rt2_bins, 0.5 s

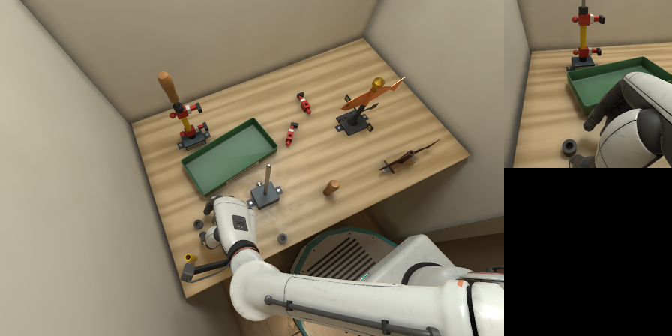R 546 381 52, 34 40 -85, 77 -64 0, 25, tips 21 34 177, 21 99 178, 9 62 106, -14 57 94, -30 56 85. Base. Camera 376 336 711, 32 -21 -92, -57 -82 -1

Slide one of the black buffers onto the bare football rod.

0 141 144 105 128 128 128 207 128 128 128 128 128 128 128 128 128 128 128 128 128 128 128 128 128 128
